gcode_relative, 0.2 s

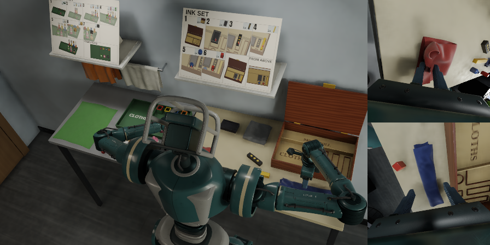R 336 -381 112, 0 0 -100, 100 0 0, 73. L 367 185 32, 1 -48 -88, -5 -88 48, 22. Base. Camera -568 -419 1512, 56 36 -75, 39 -91 -15

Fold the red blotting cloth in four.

T2 G91 G1 X0.2 Y15.1 Z2.8 A3.1 B0.1 C0.0 S24.8
